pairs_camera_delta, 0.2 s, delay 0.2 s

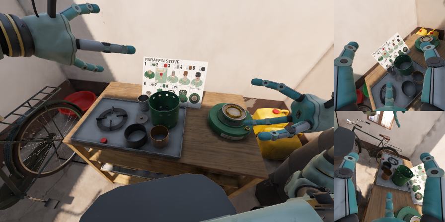R 237 6 350, -94 -1 33, 27 -60 75, 142, tips 0 -82 147, 71 41 147, -71 41 147. L -153 -170 333, 54 -32 78, 83 38 -42, 142, tips 0 82 147, 71 -41 147, -71 -41 147. Base. Head -10 47. Camera 1501, -1 -68 -73

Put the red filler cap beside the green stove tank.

R: position x=-14 y=-4 z=+2 rotation rx=-0.1 ry=+0.3 rz=-0.4 | L: position x=-15 y=-1 z=+6 rotation rx=-0.2 ry=+0.5 rz=-0.5 | base forward=+39 left=+90 turn_left=+6.8
